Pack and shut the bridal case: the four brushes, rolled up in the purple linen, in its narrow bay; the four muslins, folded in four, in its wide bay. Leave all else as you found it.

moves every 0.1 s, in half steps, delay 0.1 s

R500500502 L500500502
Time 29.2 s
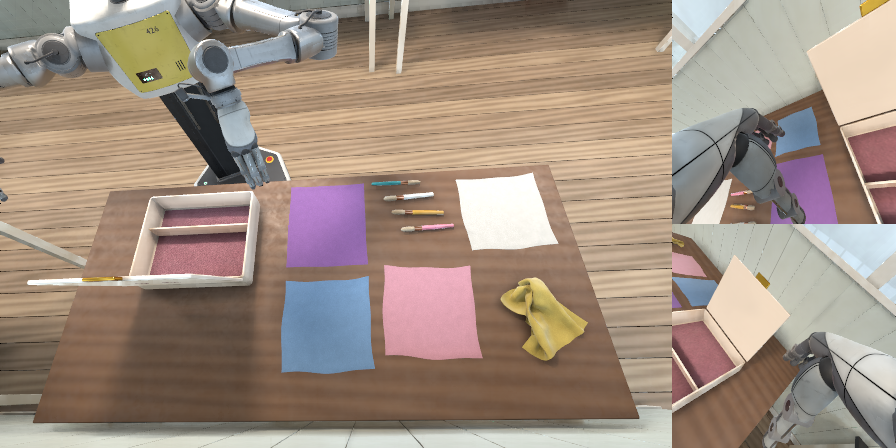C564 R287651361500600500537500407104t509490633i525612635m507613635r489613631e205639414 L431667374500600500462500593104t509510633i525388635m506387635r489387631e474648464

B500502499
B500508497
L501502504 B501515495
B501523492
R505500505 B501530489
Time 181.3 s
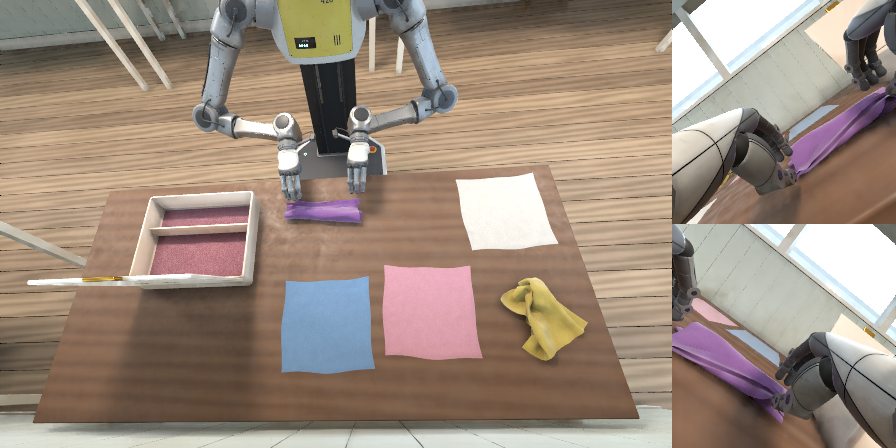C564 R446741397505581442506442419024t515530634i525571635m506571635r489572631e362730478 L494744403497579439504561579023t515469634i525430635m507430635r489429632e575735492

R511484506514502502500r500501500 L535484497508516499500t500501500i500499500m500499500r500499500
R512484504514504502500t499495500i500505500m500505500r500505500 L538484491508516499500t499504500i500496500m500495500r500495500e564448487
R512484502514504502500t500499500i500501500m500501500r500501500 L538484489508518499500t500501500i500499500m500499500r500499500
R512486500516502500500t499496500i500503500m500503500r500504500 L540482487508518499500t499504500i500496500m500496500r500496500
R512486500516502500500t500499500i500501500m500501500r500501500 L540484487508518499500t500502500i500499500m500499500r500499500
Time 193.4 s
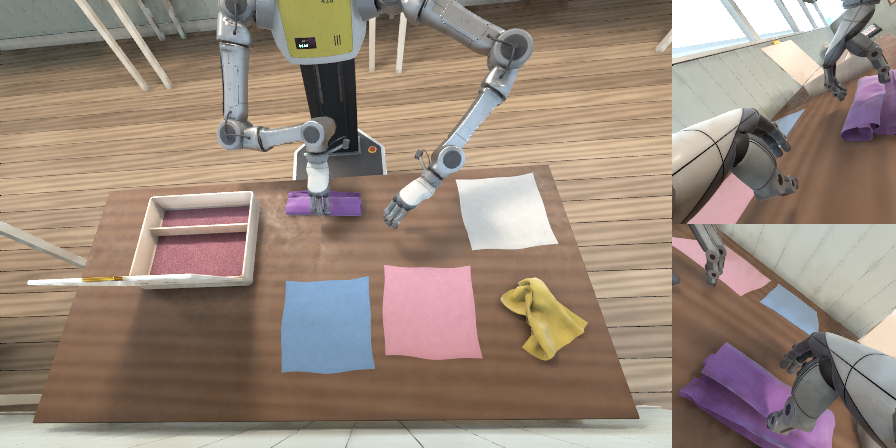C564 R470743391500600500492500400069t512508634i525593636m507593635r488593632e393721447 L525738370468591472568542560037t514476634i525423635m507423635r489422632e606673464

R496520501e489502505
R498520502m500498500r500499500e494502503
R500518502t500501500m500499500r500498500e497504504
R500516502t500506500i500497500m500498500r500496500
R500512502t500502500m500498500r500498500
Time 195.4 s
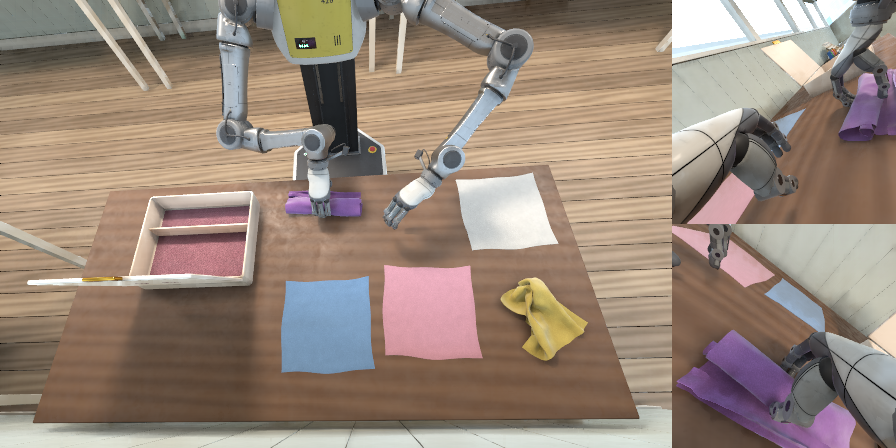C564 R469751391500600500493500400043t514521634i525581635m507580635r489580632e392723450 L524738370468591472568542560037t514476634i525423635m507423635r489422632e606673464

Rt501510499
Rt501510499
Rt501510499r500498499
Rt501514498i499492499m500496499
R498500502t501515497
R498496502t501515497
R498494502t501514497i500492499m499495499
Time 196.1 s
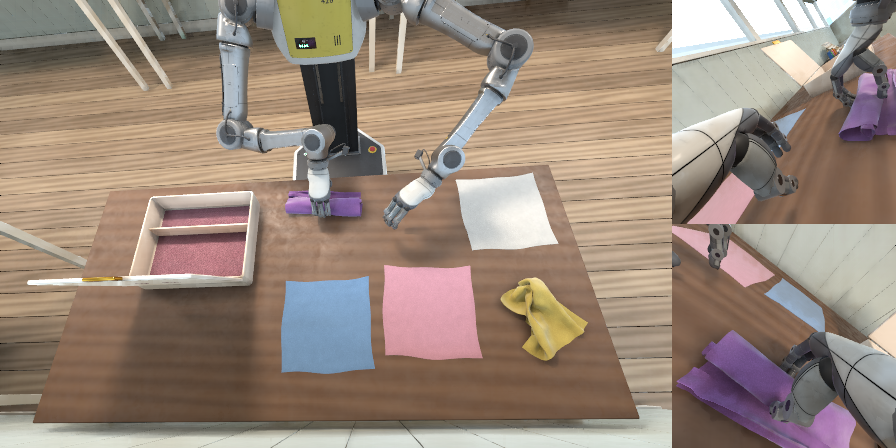C564 R469750391500600500493500400041t514523634i524580635m507580635r488579631e392723449 L524738370468591472568542560037t514476634i525423635m507423635r489422632e606673464

R500492502t501513498i500492499
R500490502t500508499i500494499
R498490500t500503500m500498500
R498490500t499502500i500496500m500498501
R500486502t499503500i500497500m500497500
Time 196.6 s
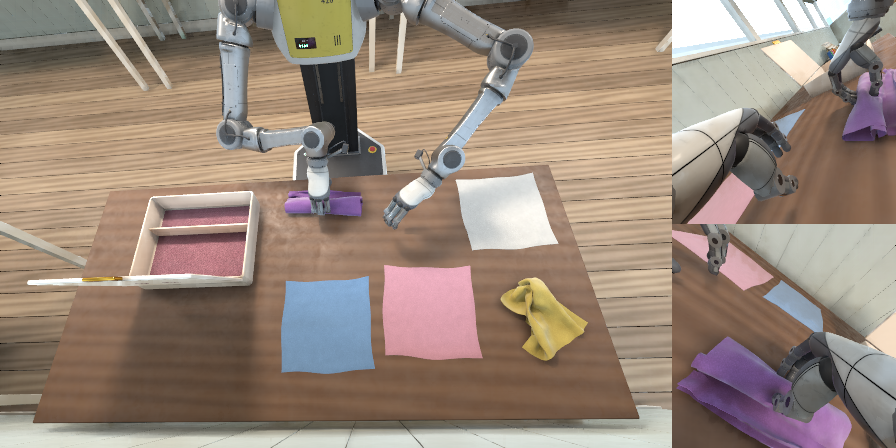C564 R469747391500600500493500400026t516533632i524573634m506575634r489578631e392722448 L525739370468591472568542560037t514476634i525423635m507423635r489422632e606674464

R500486502t500505499i500496500m500496500
R500486502t499495502i500502501m500500501r500500501
R498488502t499496502i500499501m500498501r500496501
R498494502t499497501i500501500m501500500r500494500
Rt500499500r500495500
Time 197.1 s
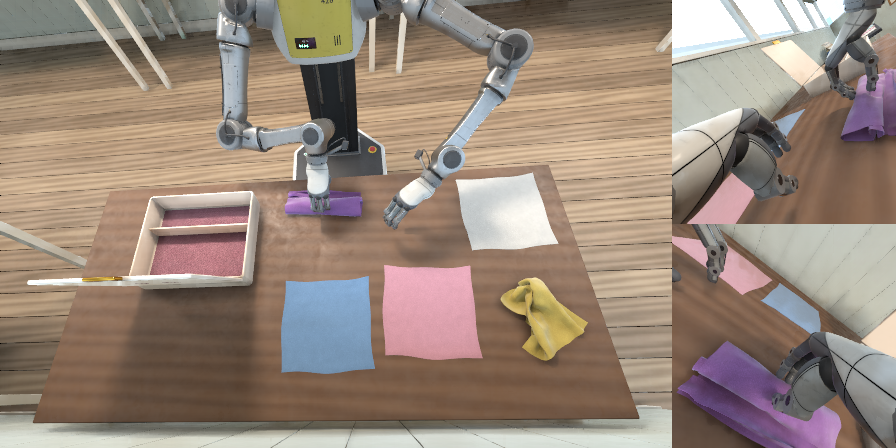C564 R469744391500600500493500400025t515531634i525572635m506572636r489576632e392722448 L524738370468591472568542560037t514476634i525423635m507423635r489422632e606673464

Rt500498500m500499500
hold
Rt500497500i500502500m500501500r500501500
Ri500502501
hold
Rt500497500i500503500m500503500r500503500
Rt500499500i500501500m500501500r500501500
Rt499496500i500504500m500504500r500504500
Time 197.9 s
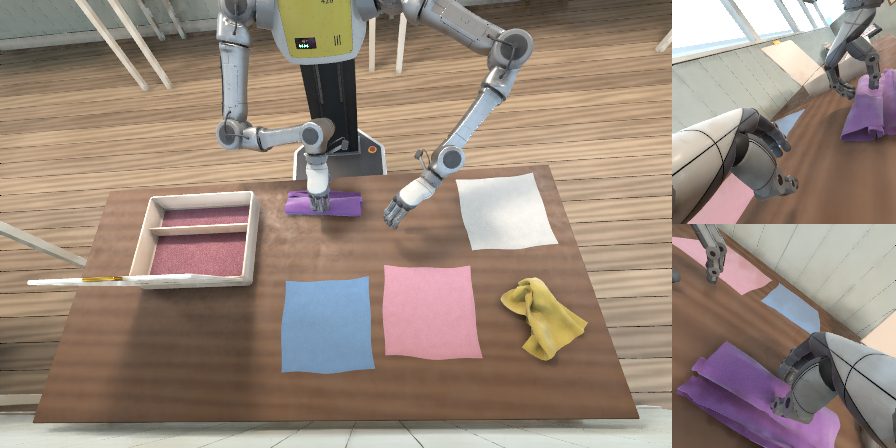C564 R469744391500600500493500400032t515527634i525575635m507575635r489575631e392722448 L524738370468591472568542560037t514476634i525423635m507423635r489422632e606673464

Rt500499500i500501500m500501500r500501500
R500500500t499496500i500504500m500504500r500504500
Rt500499500i500501500m500501500r500501500
R500502500502500500500t499496500i500504500m500504500r500504500
Rt500499500i501500500m500501500r500501500
Rt499496500i500503500m500504500r500504500
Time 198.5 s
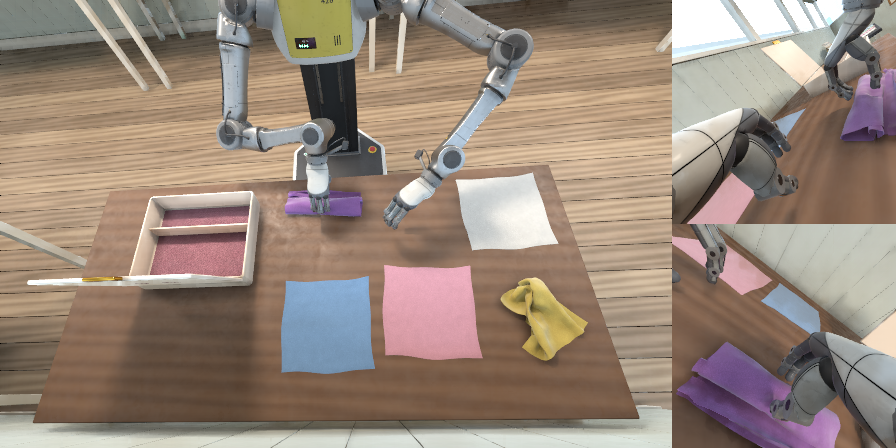C564 R469744390500600501493501400040t514523634i525579635m507579635r488580632e393721447 L524738370468591472568542560037t514476634i525423635m507423635r489422632e606673464

R498502502t500499500i500501500m500501500r500501500
R498504502t499496500i500504500m500504500r500504500
R498506502t500499500i500501500m500501500r500501500
R500510502t499496500i500503500m500504500r500503500
R500516502t500499500i500501500m499500500r501500500
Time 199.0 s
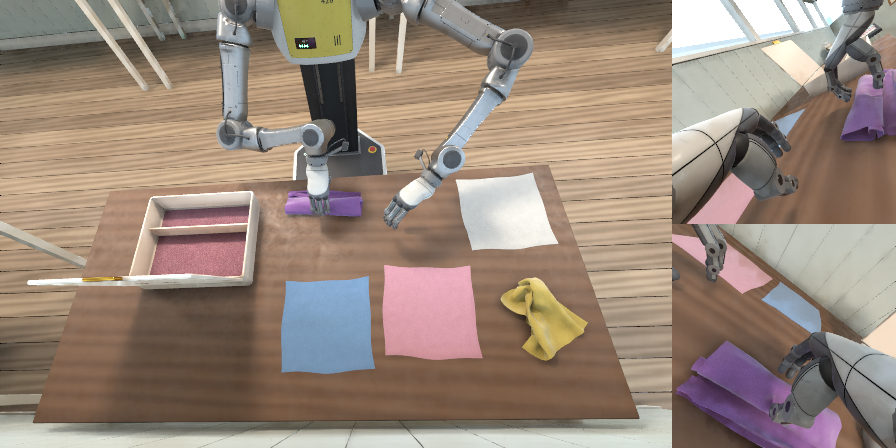C564 R469745390500600501493501400047t513519634i525582635m507583635r488583632e393722448 L524738370468591472568542560037t514476634i525423635m507423635r489422632e606673464

R500518502t499496500i500504500m500503500r500504500
R498516500t499494500i500506500m500506500r500506500
R498514500t499493500i500507500m500507500r500508500
R498512502r500505500
R500510502
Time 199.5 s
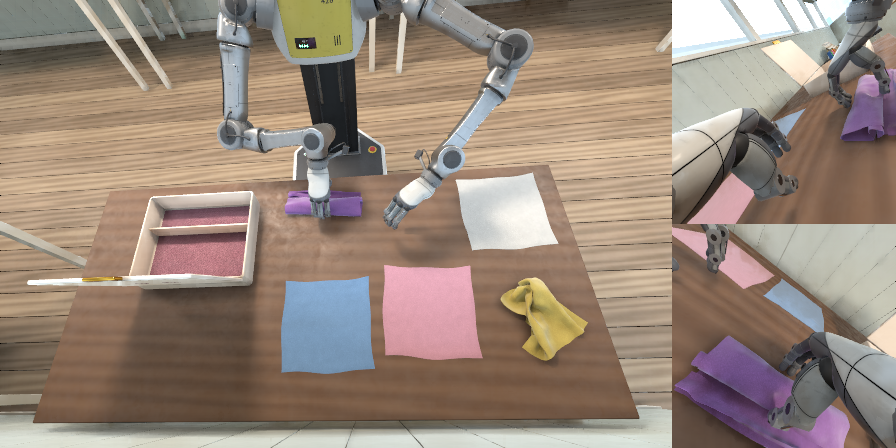C564 R469749390500600501493501400061t512512634i525589635m506590635r489590632e393723449 L524738370468591472568542560037t514476634i525423635m507423635r489422632e606673464

R500506502m500501500
hold
R498502502
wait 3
R500502502
R500504502
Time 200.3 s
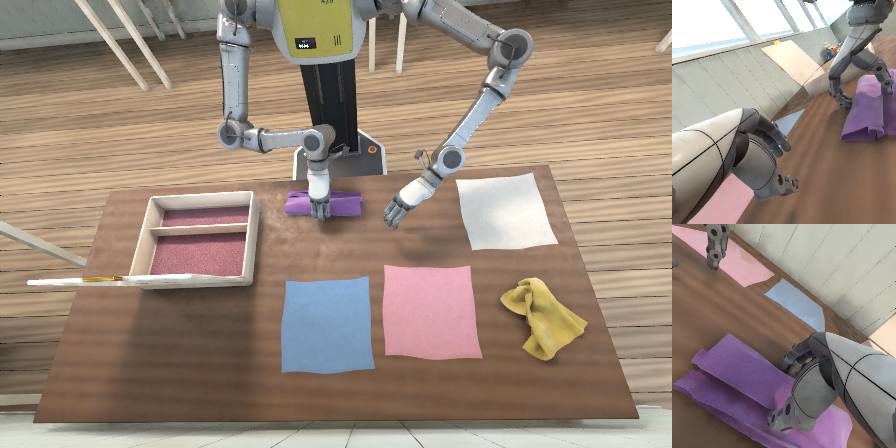C564 R469750390500600501493501400064t512511634i525591635m506591635r489591632e392723449 L524738370468591472568542560037t514476634i525423635m507423635r489422632e606673464

hold
R500504502
R498506502
R498506502
hold
